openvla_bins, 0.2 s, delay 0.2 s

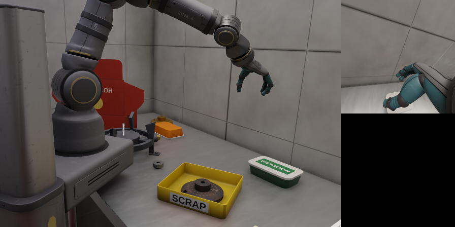R 246 -72 847, -4 76 65, 100 6 -1, 59, tips 12 3 104, 18 75 106, 4 75 106. Base. Camera 386, 3 -97 -24

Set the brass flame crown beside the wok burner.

103 150 175 121 92 130 188 128 128 128 128 128 128 128 128 128 128 128 128
